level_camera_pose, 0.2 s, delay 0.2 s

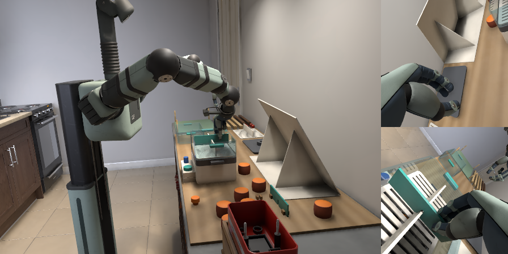R 95 303 1083, -2 100 5, -15 -5 99, 0, tips 13 33 105, 20 46 106, 6 45 106, -9 36 49. L 133 244 1410, 0 100 0, -82 0 57, 16, tips 13 -25 104, 20 -54 105, 5 -53 105, -8 -34 55. Base. Camera 462, -1 23 97, 100 6 0
R524576521498600505485495599000t500500500i500500500m500500500r500500500 L533561602500600500418500557016t500500500i500500500m500500500r500500500 B500500500

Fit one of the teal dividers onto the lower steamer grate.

R524580521498600505486495599000t500508498i499496499m499495499r500499501 Lr500500499
